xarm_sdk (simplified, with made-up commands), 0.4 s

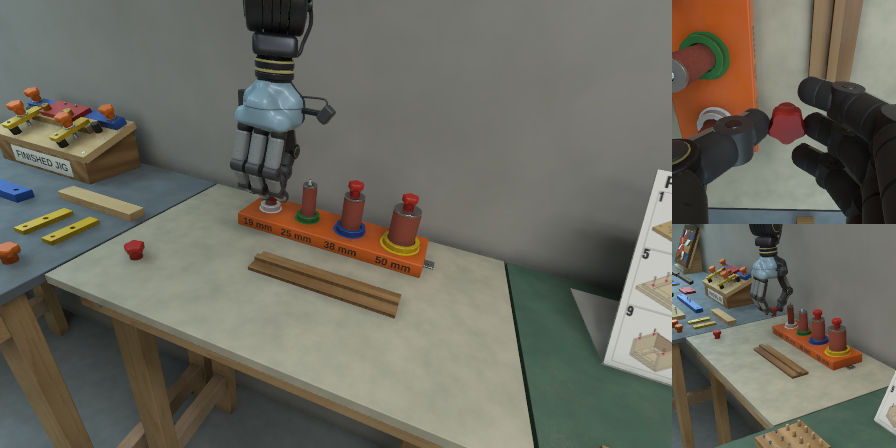R 603 -233 137, 1 -1 -100, -96 28 -1, 25, tips 0 -23 175, 30 19 177, 0 25 179, -30 19 177. Camera 49 -370 384, 87 2 -49, 9 -99 12
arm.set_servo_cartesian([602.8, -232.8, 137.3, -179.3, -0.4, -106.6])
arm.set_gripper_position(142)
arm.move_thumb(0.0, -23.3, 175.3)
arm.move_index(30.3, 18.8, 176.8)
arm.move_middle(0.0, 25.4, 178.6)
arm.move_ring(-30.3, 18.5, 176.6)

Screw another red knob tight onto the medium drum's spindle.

arm.set_servo_cartesian([673.3, -280.9, 165.0, -179.9, -0.4, -94.8])
arm.set_gripper_position(58)
arm.move_thumb(0.0, -17.2, 173.4)
arm.move_index(30.3, 18.5, 176.7)
arm.move_middle(0.0, 17.5, 176.5)
arm.move_ring(-30.3, 18.8, 176.8)
